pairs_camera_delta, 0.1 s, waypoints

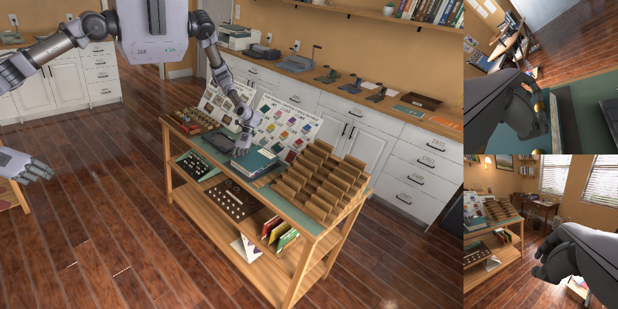R -573 56 826, 25 49 84, 91 17 -38, 14, tips 15 32 125, 22 62 125, 5 61 126, -11 40 66, -27 37 60. L 34 12 1439, -8 82 56, 42 -48 77, 7, tips 15 -31 108, 22 -61 109, 5 -45 62, -12 -43 56, -28 -40 51. Base. Camera 867, 8 -82 -56

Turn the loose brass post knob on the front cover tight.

R: position x=+0 y=+0 z=+0 rotation rx=+0.0 ry=+0.2 rz=-0.7 grip=+1 thumb thumb_x=+0 thumb_y=+0 thumb_z=+0 index index_x=+0 index_y=+0 index_z=+0 ring ring_x=+0 ring_y=+0 ring_z=-1 little little_x=+0 little_y=+0 little_z=+0 | L: position x=+1 y=+1 z=-1 rotation rx=-1.4 ry=+17.8 rz=+12.3 grip=-7 thumb thumb_x=+5 thumb_y=-21 thumb_z=-11 index index_x=-2 index_y=+20 index_z=-13 middle middle_x=+0 middle_y=+0 middle_z=+0 ring ring_x=+0 ring_y=+0 ring_z=+0 little little_x=+0 little_y=-1 little_z=+0 | base forward=+0 left=+0 turn_left=+0.0
